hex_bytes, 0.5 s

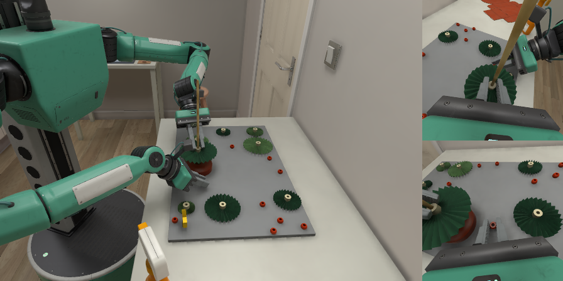R -13 556 622, 69 65 34, 44 -1 -90, 16. L -31 488 718, 21 65 -73, -96 0 -28, 18. Base. Camera 591, 1 55 84, 100 -2 0

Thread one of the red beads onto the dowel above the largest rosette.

AE581F5868448027CADE878380387380B80880EB77800800800
